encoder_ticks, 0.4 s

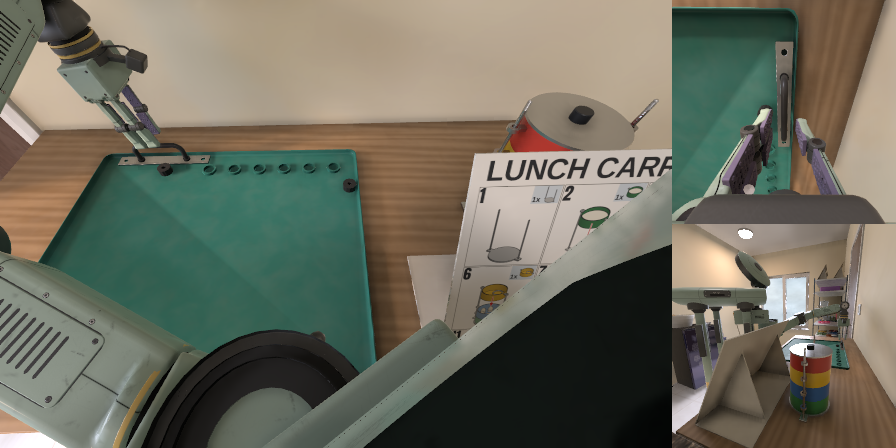R joints -40 104 79 70 73 104 87, 811 13 79, -6 -11 -99, 85 -52 1, 30. Torso joints 619. Base. Head -33 55. Camera 217 -39 438, 48 -31 -82, -54 -84 0
1591,3227,2951,2850,2881,3228,3036,30,619,0,0,2048,1673,2673

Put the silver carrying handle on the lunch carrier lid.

1589,3212,2963,2863,2890,3215,3031,30,619,0,0,2048,1673,2673
